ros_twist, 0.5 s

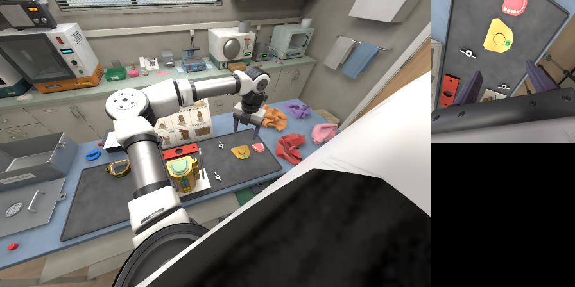R 531 -393 183, -1 1 -100, -91 -41 1, 78. Base. Camera 235 -44 610, 55 -37 -75, -56 -83 0

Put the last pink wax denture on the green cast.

twist: {linear: {x: -0.010, y: -0.165, z: -0.170}, angular: {x: 0.00, y: 0.00, z: 0.01}}
gripper: {position: 0.078}
cmd_vel: {linear: {x: 0.000, y: 0.000}, angular: {z: 0.000}}
